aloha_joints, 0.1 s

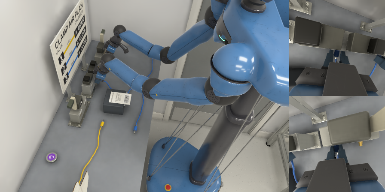R joints 20 25 77 12 -83 -19, 634 -366 53, 36 10 -93, 0 -99 -10, 14. L joints -36 43 44 -3 -64 39, 635 -175 53, 35 -19 -92, 0 -98 21, 24. Torso joints 736. Base. Camera 295 773 1109, 4 -64 -77, -98 -16 8
[-0.630, 0.752, 0.771, -0.057, -1.117, 0.686, 0.26, 0.349, 0.428, 1.337, 0.217, -1.449, -0.326, 0.15, 0.736, 0.000, 0.000, 0.000]

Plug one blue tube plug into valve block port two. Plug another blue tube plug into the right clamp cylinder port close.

[-0.630, 0.752, 0.771, -0.057, -1.118, 0.686, 0.33, 0.349, 0.428, 1.338, 0.219, -1.449, -0.326, 0.32, 0.736, 0.000, 0.000, 0.000]
